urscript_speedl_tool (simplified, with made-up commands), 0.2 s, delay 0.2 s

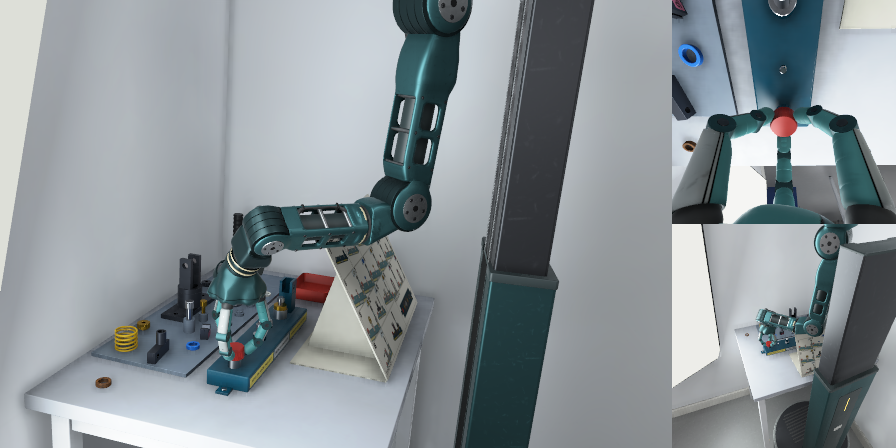R -141 495 995, 0 100 0, 70 0 -71, 28, tips 0 -22 153, 19 11 152, -20 12 152. Base. Camera 563, 2 25 97, 100 -8 0

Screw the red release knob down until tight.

speedl(in_tool([-0.002, -0.003, 0.000, 0.01, -0.01, 0.66]), a=5)
rq_move(232)
set_thumb([0.000, 0.000, 0.000])
set_index([0.000, 0.000, 0.000])
set_middle([0.000, 0.000, 0.000])
set_base([0.000, 0.000, 0.00])
